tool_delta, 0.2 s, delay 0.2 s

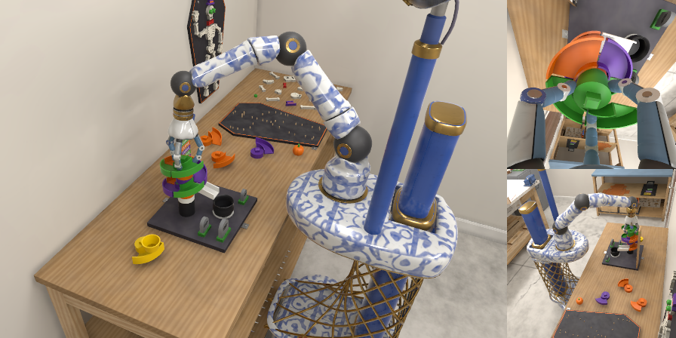R -189 763 1062, -5 99 -13, 78 -5 -62, 53, tips 0 -33 146, 31 18 146, -30 18 146. Base. Camera 999, 3 59 80, 100 -5 0

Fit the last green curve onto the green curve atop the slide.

R500500500500500500511t500492500i506504500m494504500 B500500500
